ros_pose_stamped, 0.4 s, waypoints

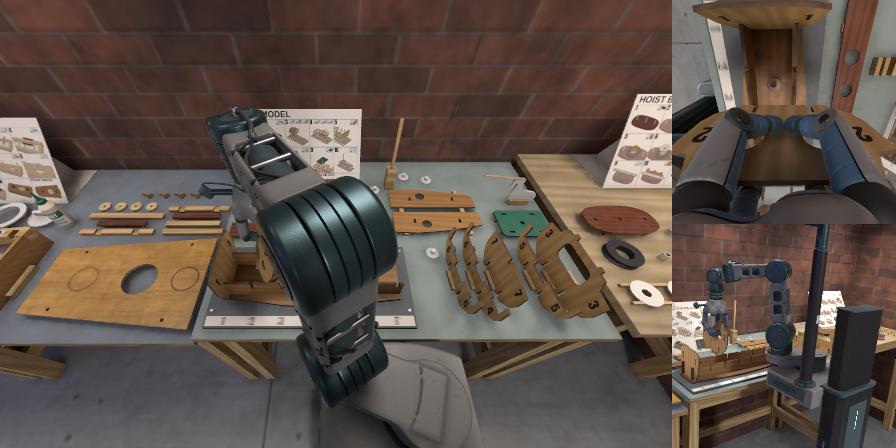R 388 321 162, 0 0 -100, 70 -71 0, 8, tips 0 -14 156, 14 0 157, 0 13 157, -13 0 156. Base. Head 0 52. Camera 15 163 665, 62 0 -78, 0 -100 0
pose: {position: {x: 0.3883, y: 0.3210, z: 0.1621}, orientation: {x: 0.925, y: 0.380, z: -0.001, w: 0.002}}
gripper: {position: 0.0081}
thumb: {thumb_x: 0.0000, thumb_y: -0.0145, thumb_z: 0.1562}
index: {index_x: 0.0141, index_y: 0.0000, index_z: 0.1570}
middle: {middle_x: 0.0000, middle_y: 0.0127, middle_z: 0.1572}
ring: {ring_x: -0.0129, ring_y: 0.0000, ring_z: 0.1564}
base: {forward: 0.0000, left: 0.0000, turn_left: 0.000}
head: {pan: 0.001, tilt: 0.899}

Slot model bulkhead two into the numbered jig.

pose: {position: {x: 0.3646, y: 0.3790, z: 0.1406}, orientation: {x: 0.925, y: 0.381, z: 0.001, w: -0.001}}
gripper: {position: 0.0000}
thumb: {thumb_x: 0.0000, thumb_y: -0.0043, thumb_z: 0.1510}
index: {index_x: -0.0068, index_y: 0.0000, index_z: 0.1441}
middle: {middle_x: 0.0020, middle_y: -0.0083, middle_z: 0.1442}
ring: {ring_x: 0.0041, ring_y: 0.0000, ring_z: 0.1464}
